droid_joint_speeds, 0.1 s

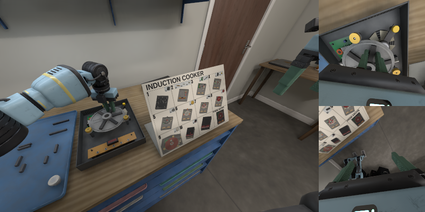R joints 24 128 17 103 130 -92 21, 402 -420 1155, 0 0 -100, 0 -100 0, 110. L joints 115 22 -82 59 -96 95 -154, 651 192 924, 0 0 -100, -18 -98 0, 21. Torso joints 393. Base. Camera 203 -11 1306, 75 -10 -65, -13 -99 0

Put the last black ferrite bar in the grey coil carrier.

[0.01, 0.00, 0.00, 0.01, 0.00, 0.00, 0.00, 0.00, 0.13, 0.08, 0.04, 0.11, 0.07, 0.15, 0.04, 0.75, 0.000, 0.000, 0.000, 0.00]
